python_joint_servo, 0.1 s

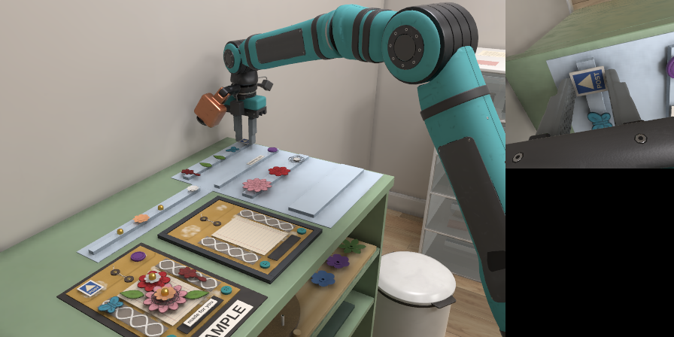R joints 31 29 77 0 74 -110, 801 -452 17, 0 0 -100, -98 19 0, 33. Camera 290 671 494, 36 -83 -42, -92 -39 -2
arm.servo_j([0.548, 0.498, 1.347, -0.001, 1.292, -1.926])
arm.gripper.move(0.033)

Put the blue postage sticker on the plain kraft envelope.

arm.servo_j([0.531, 0.468, 1.361, 0.002, 1.310, -1.909])
arm.gripper.move(0.027)
